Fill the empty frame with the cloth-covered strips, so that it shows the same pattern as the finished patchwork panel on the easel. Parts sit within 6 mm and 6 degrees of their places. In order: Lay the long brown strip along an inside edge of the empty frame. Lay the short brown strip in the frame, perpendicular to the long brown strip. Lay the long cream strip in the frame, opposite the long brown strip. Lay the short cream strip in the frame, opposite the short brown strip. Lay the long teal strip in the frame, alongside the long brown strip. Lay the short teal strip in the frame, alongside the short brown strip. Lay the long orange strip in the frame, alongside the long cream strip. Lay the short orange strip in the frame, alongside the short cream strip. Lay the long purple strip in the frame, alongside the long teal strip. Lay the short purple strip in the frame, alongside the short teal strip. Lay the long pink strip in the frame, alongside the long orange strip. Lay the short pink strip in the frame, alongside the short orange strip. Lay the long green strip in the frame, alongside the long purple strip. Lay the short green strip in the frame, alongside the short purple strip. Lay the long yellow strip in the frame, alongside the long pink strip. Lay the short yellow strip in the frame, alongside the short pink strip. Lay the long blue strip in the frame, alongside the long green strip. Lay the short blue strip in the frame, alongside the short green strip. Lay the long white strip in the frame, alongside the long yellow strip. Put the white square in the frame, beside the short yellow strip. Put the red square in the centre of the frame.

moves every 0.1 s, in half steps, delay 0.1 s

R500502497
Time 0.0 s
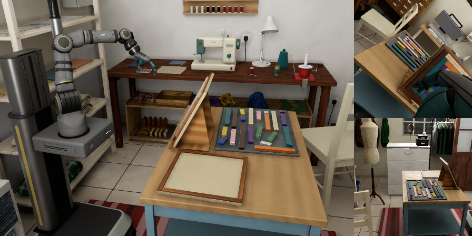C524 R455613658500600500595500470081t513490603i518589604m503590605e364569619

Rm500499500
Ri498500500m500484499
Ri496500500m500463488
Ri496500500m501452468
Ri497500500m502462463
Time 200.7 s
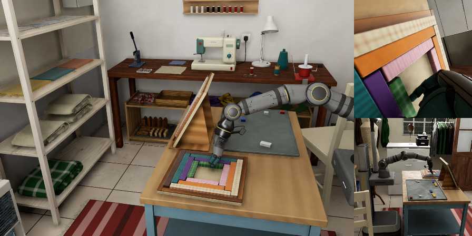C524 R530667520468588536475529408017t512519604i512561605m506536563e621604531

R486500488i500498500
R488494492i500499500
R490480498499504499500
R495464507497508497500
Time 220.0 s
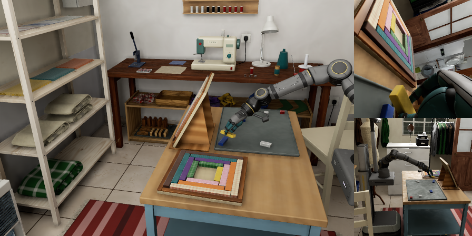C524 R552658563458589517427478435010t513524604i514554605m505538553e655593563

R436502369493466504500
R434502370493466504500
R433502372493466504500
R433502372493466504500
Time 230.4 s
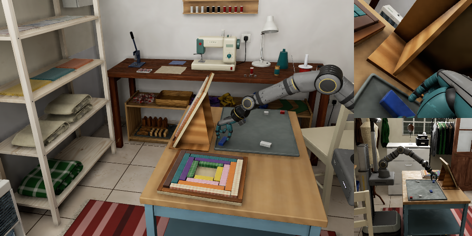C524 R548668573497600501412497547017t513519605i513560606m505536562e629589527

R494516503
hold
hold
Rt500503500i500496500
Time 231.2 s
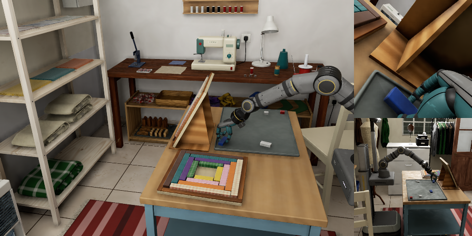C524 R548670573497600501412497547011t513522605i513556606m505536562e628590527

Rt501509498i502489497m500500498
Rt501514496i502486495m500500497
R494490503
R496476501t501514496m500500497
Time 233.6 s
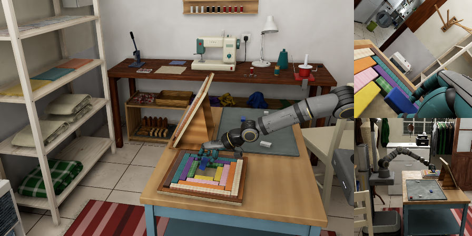C524 R521662510469595509409468525010t513523604i513554605m506538552e627597490

hold
hold
R494502503
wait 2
R496510501
R496516501501498501500
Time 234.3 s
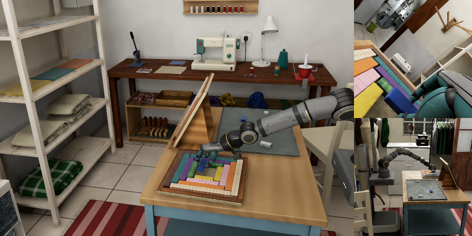C524 R520662509468594509409467525010t513523604i513554605m506538552e626598491

R494524503
R494528503
R494526503500500500500
R494522503t500511497i501491498
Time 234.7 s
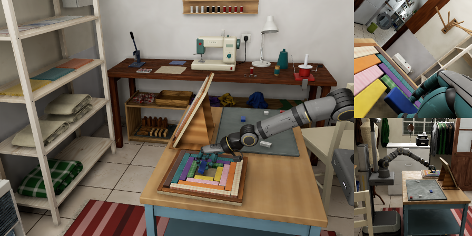C524 R521665509468594509409466524010t513523604i513554605m506538552e626599491

R493514501t500504499i500497499
Rt500499500i500501500
Rt500498500i500501500
Rt500498500i500501500
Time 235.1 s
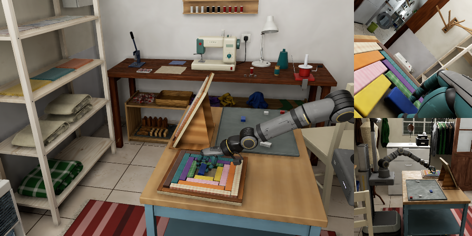C524 R521668510468594509409467524012t513522604i512556605m506538552e625600491

Rt500498500i500502500
Rt500497500i500503500
Ri500502500
Rm500499502
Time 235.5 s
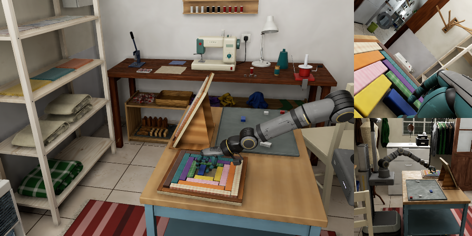C524 R521668509468594509409467524015t513520604i512558605m506538552e625600491

hold
Rm500500502
R493500501
R490496501
R481496504
R473498506i500501500m500499503
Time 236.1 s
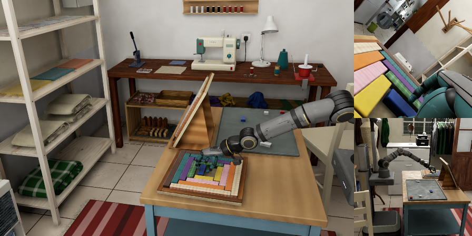C524 R520667509468594509409467524016t513519604i512559605m506537555e625600491

R470502509m500500505
R471500507m500500505
R479502506m500500502
Rm500500502
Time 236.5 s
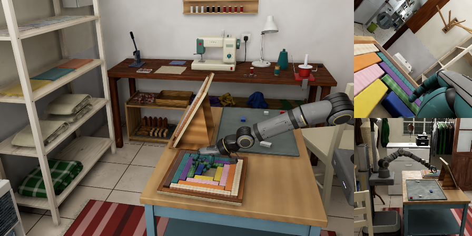C524 R517667510468594509409467524017t513518604i512560605m506537559e623603492

R489502502
hold
Rt500501500
hold
R496502501
R503502497t500502500
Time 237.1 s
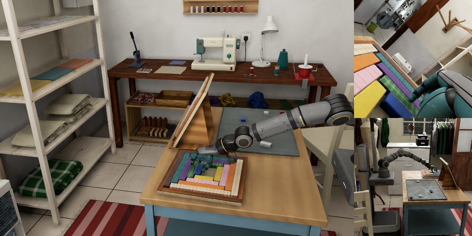C524 R516667510468594509409467524018t513517605i512560605m506537560e623604492

R506500497
R503498497
R501486501m500500501
R500474506
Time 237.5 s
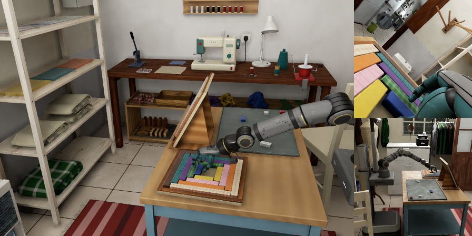C524 R518666510467594509409466524017t513519605i512560605m506537560e624602492

R509462522502500496500t500499500m500500502
R525460545505500493500
R545466575506500492500
R561476599507500490500
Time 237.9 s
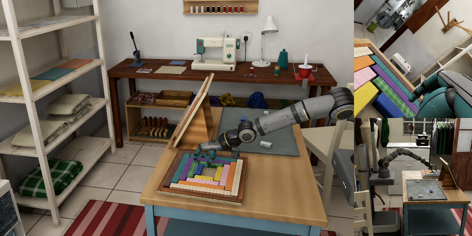C524 R520661513469595509408468524017t513519605i512560605m506537562e626597493

R572488613509500489500
R578496619510500488500
R579500620512500486500
R579502623510500485500
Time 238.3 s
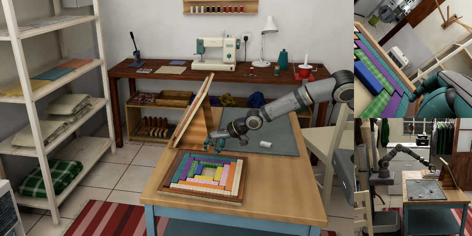C524 R532658529474596514407471522017t513518605i512560605m506537562e631585503

R577502625509500486500
R574502627509500486500
R572500627510500488500
R569502630510500488500
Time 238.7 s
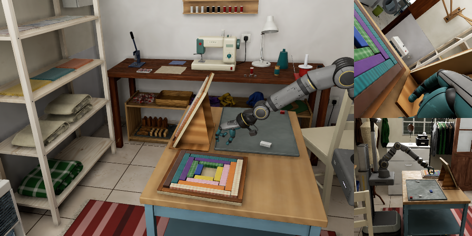C524 R546658549481596519405477521017t513518605i512560605m506537562e637578516

R564502631510500488500
R561502634510500488500
R559500634510500488500
R556502637509500489500
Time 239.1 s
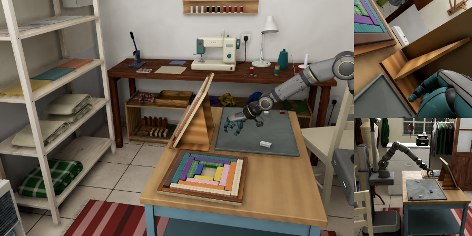C524 R557658570487596525404482520017t513518605i512560605m506537562e644576530

R551502638509500489500
R550502639509500489500
R547502642509500489500
R544502642509502489500
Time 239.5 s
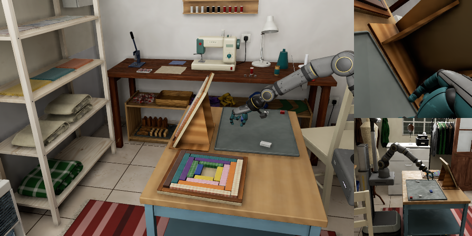C524 R567658592494595530403488519017t513518605i512560605m506537562e649578542

R543506643509502489500e545518557
R543510640512502489500e539522554
R540516635510500490500e535526552
R535522620509500492500e534528548
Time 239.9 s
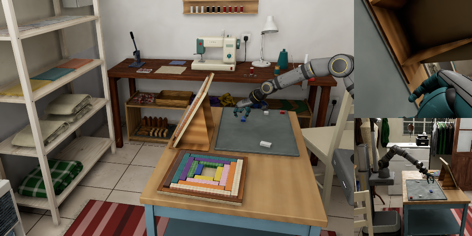C524 R575658614500594535402493518017t513518605i512560605m506537562e652583553

R526526596507500493500e530524541
R517530566506500495500
R510526540
R502520523
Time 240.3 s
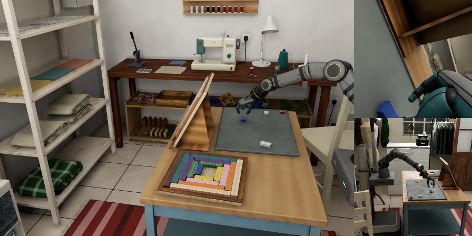C524 R582662631504592540402497518017t513518605i512560605m506537562e653592561

hold
hold
hold
R496502501
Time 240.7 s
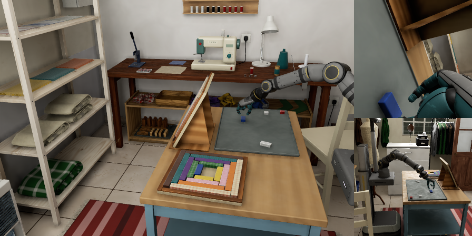C524 R582664633505591540402497518017t513518605i512560605m506537562e653593562

hold
hold
R494516503500502500500
R494528503
R494536503
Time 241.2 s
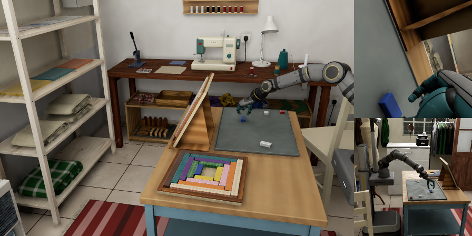C524 R582664633505591540402497518017t513518605i512560605m506537562e653593562

R497534503499502499500
R497530503
R496524504
R496516504
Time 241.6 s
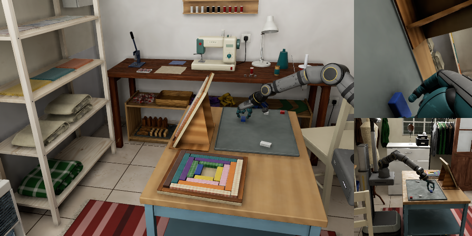C524 R582669633506591540402498519017t513518605i512560605m506537562e652595563

hold
hold
Rt500503500i500497500
R494504503500500500500t500506500i500495500
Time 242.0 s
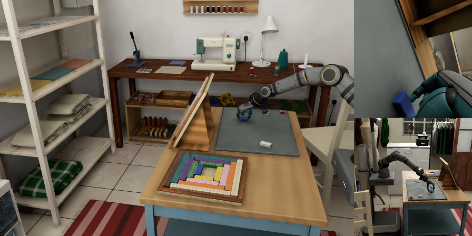C524 R582670633506591540402498519017t513518605i512560605m506537562e651595563

hold
Rt500505500i500495500
Rt501503499i501496499
Rt501508498i502491498m500500498
Rt501513496i502487496m500500497
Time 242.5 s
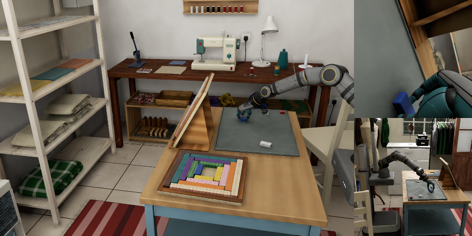C524 R582670633506591540402498519011t513523605i512556606m506537562e651595563

hold
R497502503t501514496i502487496m500500497
R497490503i502487496m500500497
R496476501
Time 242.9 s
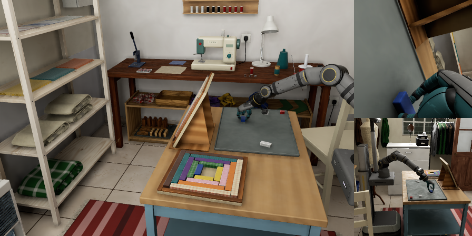C524 R582670633506591540402498519009t513524604i513554605m506537559e651595563

R489456488499492499500m500500497
R480442470500484497500
R466444436500472494500
R454456406500462492500m500500498
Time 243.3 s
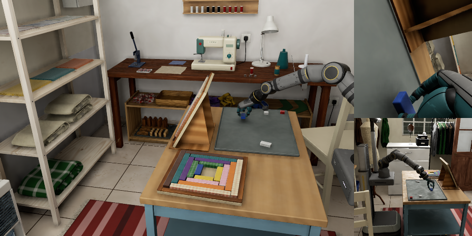C524 R581664631505591540401498516009t513524604i513554605m506537556e653592562

R445474382499456490500
R440488370499454490500
R437498367499454490500m500501498
R436502366499454490500
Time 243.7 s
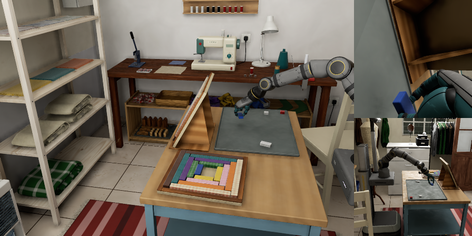C524 R574658614500591541400503494009t513524604i513554605m506537554e654587557

R436502366502454490500
R437502365502454490500
R439502366502454490500
R439504366502454490500
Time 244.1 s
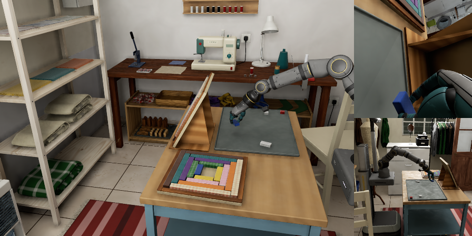C524 R564658592494591542406509468010t513524604i513554605m506538553e651585553

R436502366503452492500
R436502366505452493500
R436502366505452493500
R437502367505454493500
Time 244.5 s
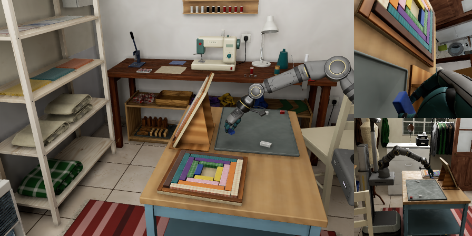C524 R553658567487590542420515442010t513524604i513554605m506538553e644586549

R437502365505454493500
R436500366506454495500
R436502366506454495500
R436502366507454496500
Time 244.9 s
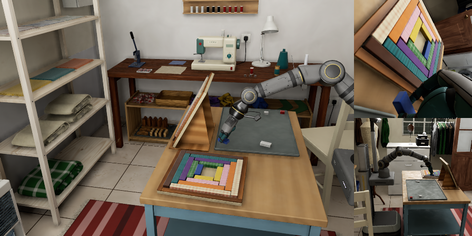C524 R544658548481589541435520426010t513524604i513554605m506538553e638589545

R434504367507454496500
R434506370509454497500
R438512380509458497500
R444516396507464499500
